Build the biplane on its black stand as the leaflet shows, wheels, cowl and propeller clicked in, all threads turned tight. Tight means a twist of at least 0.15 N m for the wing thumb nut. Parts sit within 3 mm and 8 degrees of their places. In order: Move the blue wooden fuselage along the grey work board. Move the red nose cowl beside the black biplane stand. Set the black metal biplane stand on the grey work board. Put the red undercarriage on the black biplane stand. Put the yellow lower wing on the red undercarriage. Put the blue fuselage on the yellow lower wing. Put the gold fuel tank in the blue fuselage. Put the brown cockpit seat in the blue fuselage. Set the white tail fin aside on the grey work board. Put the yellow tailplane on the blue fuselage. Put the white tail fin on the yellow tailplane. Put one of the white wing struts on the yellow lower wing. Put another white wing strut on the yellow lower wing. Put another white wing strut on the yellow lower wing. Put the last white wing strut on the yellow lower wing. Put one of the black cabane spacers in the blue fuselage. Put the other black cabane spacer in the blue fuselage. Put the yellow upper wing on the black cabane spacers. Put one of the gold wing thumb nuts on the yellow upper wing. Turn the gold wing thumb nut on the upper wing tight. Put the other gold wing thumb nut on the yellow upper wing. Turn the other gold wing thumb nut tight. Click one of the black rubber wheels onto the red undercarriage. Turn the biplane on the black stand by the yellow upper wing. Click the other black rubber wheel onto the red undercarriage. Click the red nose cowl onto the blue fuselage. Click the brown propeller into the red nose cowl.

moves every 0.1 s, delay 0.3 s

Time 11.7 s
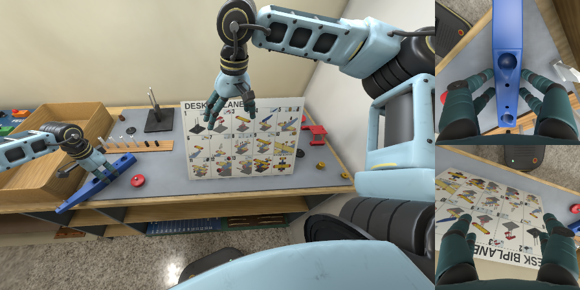C551 R509572335500600500406500465112t519434631i519566631m481566631r481434631e581529312 L393632322500600500418500558044t519530630i519470631m481470631r481529631e386545252 E479550

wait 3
L501488499t500488500i500512500m500512500r500488500
L504475499500500499500
L519462497502501498500t500488500i500512500m500512500r500488500
L538458496503503497500t500489500i500512500m500512500r500488500
L557464494505505496500t500496499i500507498m500507498r500493498
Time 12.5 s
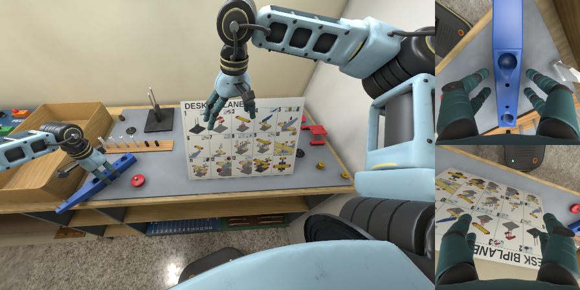C551 R509572335500600500406500465112t519434631i519566631m481566631r481434631e581529312 L393630322500600501418500557049t519532631i519467631m481467631r481533631e386544251 E479550

L568475494506506495500t500485495i500524491m500524491r500476491
L567488494506506495500t500497499i500506498m500506498r500494498
L559497495505505495500t500486496i500521492m500520492r500480492e506494507
L539507496t500505503i500493504m500493504r500507504
L521514497502502498500t500495499i500508498m500508498r500492498
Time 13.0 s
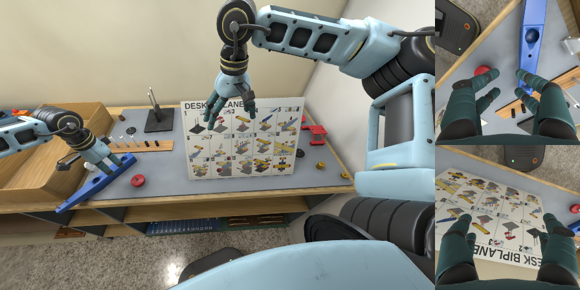C551 R509572335500600500406500465112t519434631i519566631m481566631r481434631e581529312 L413615321505600507422500562011t519515628i519487628m481488627r481512627e385537249 E479550

L507513498t500507503i500488505m500489505r500511505
hold
hold
hold
hold
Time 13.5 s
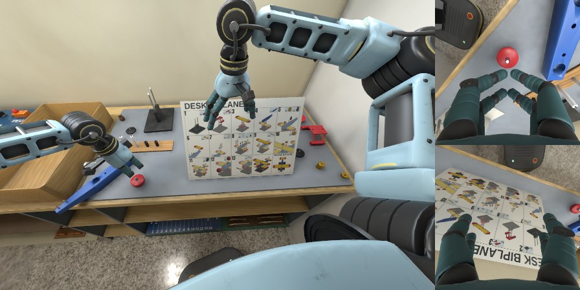C551 R509572335500600500406500465112t519434631i519566631m481566631r481434631e581529312 L426619320509599511424500565008t519514630i519489629m481489629r481511629e387537251 E479550

L501506499
L500514499
L500521499
L500523498
L500521498
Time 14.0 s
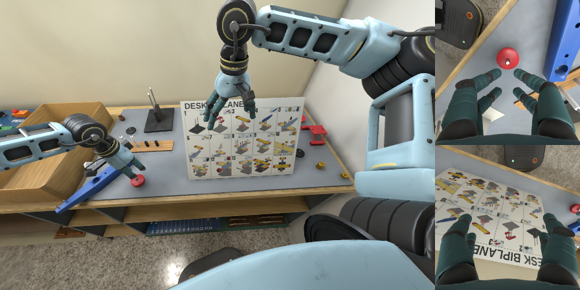C551 R509572335500600500406500465112t519434631i519566631m481566631r481434631e581529312 L426621320509599511424500565019t519517631i519482631m481482631r481518631e387538251 E479550

L500516498500500500500
hold
L500503499
hold
Lt500501500
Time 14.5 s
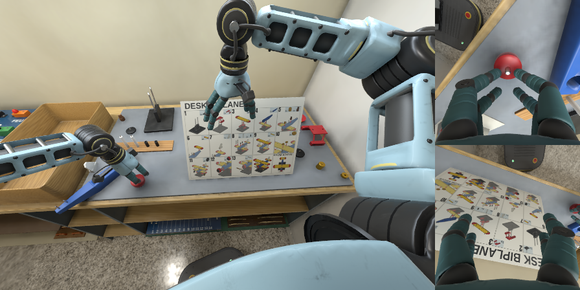C551 R509572335500600500406500465112t519434631i519566631m481566631r481434631e581529312 L426629320509599511424500565019t519517631i519482631m481482631r481518631e388542253 E479550

hold
Lt500496500i500504500m500505500r500495500
hold
L499501499m500505500r500495500
Lt500496500i500505500m500505500r500495500
Lt500496500m500505500r500495500
Lt500496500i500505500m500505500r500495500
Lt500496500i500505500m500505500r500495500
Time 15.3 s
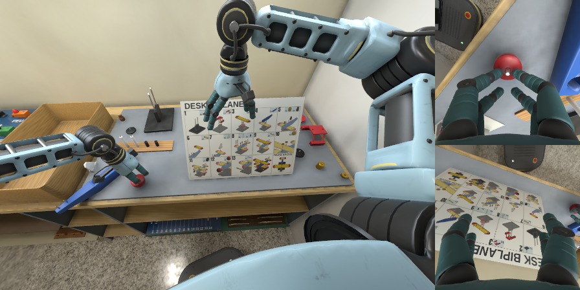C551 R509572335500600500406500465112t519434631i519566631m481566631r481434631e581529312 L426629320509599511424500565013t519514631i519485631m481487631r481513631e387542253 E479550

Lt500501500i500499500m500505500r500495500
Lt500495498i500508497m500507497r500493497
Lt500490495i500516492m500514492r500486492
Lt500485493i500523488m500520487r500480487
hold
Lr500481489
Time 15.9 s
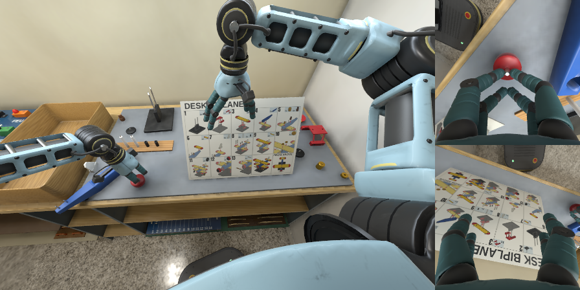C551 R509572335500600500406500465112t519434631i519566631m481566631r481434631e581529312 L426629320509599510424500565005t519510630i519489630m481495630r481506630e387542253 E479550

Li500521489m500519489
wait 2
L500490499
L500480499
L500474499
L500477498
L501485498
hold
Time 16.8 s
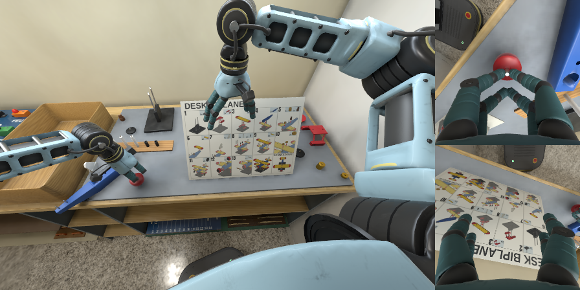C551 R509572335500600500406500465112t519434631i519566631m481566631r481434631e581529312 L426624320509599511424500565004t519509630i519489630m481495630r481505630e387540252 E479550

L500498500
hold
L500500499
hold
hold
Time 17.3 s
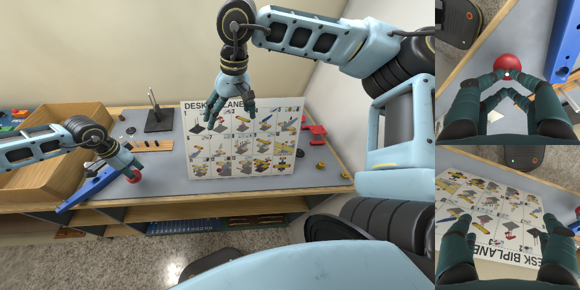C551 R509572335500600500406500465112t519434631i519566631m481566631r481434631e581529312 L426620320509599511424500565004t519509630i519489630m481495630r481505630e387539251 E479550

hold
L501500499
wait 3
B502502496
B508508483
B516517465
B523524449
B528528440
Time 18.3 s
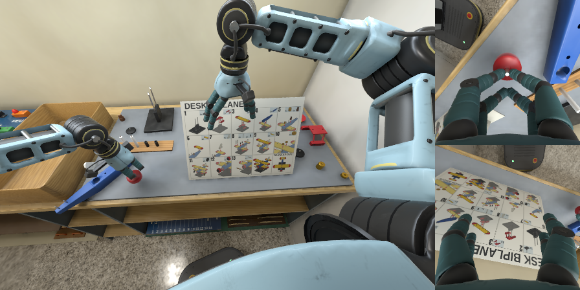C551 R509572335500600500406500465112t519434631i519566631m481566631r481434631e581529312 L426621320509599511424500565004t519509630i519489630m481495630r481505630e386539253 E479550

B530529438
B528527442
L502498498500500500500 B522522451
B515515466
B507506485
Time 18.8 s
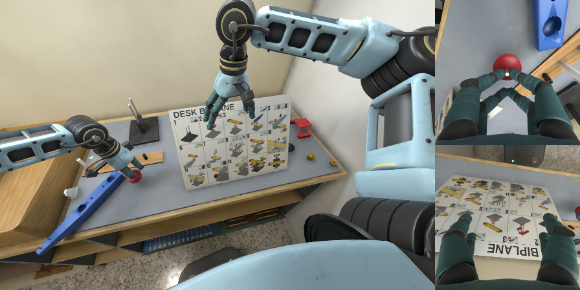C551 R509572336500600500406500465112t519434631i519566631m481566631r481434631e582529313 L426621320509599510424500565004t519509630i519489630m481495630r481505630e387539251 E479550

hold
hold
hold
hold
hold
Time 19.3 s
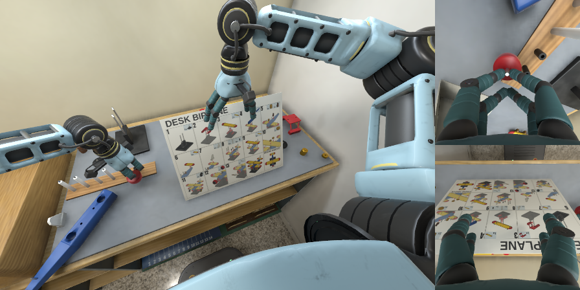C551 R509572335500600500406500465112t519434631i519566631m481566631r481434631e582529312 L426621320510599510424500565004t519509630i519489630m481495630r481505630e387539250 E479550

L501493510500498500500
L504485522500495500500
L508477540500491500500
L510475554500487500500
L511487564500485501500
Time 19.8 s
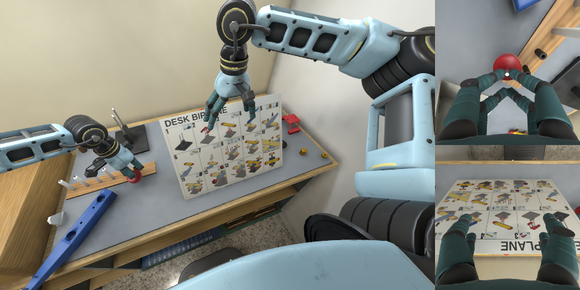C551 R509572335500600500406500465112t519434631i519566631m481566631r481434631e581529312 L426620321510599510424501565004t519509630i519489630m481495630r481505630e387539251 E479550

L511503566501485501500
L510520555501487500500
L507530539502490500500
L504530521
L501526508
